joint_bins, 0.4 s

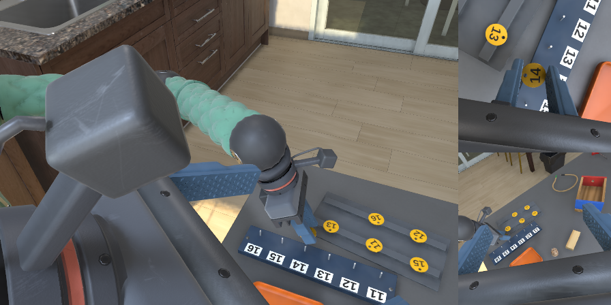R joints 14 75 48 128 -94 90 23, 499 -562 431, 89 12 -43, 13 -99 1, 110. L joints 78 -1 -72 95 -122 90 49, 700 -345 64, 34 -32 -88, -64 -77 3, 29. Torso joints 454. Camera 413 -665 611, 30 70 -65, 90 -43 -5

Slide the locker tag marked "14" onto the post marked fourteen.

128 128 128 128 128 128 128 255 130 118 124 112 145 139 113 47 128
